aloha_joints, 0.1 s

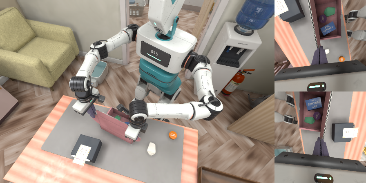R joints 95 2 -76 41 -98 102 -64, 601 -61 177, 0 1 -100, 98 22 0, 2. L joints 98 31 -86 76 -85 100 -32, 544 189 177, 0 0 -100, -98 -22 0, 2. Torso joints 367. Base. Camera 749 324 875, -49 -35 -80, -62 78 4
[1.713, 0.546, -1.497, 1.329, -1.490, 1.743, -0.553, 0.01, 1.653, 0.028, -1.326, 0.708, -1.704, 1.789, -1.118, 0.01, 0.367, 0.000, 0.000, 0.000]

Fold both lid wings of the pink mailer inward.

[1.714, 0.552, -1.497, 1.346, -1.487, 1.742, -0.438, 0.00, 1.648, 0.044, -1.322, 0.744, -1.703, 1.793, -0.994, 0.00, 0.367, 0.000, 0.000, 0.000]
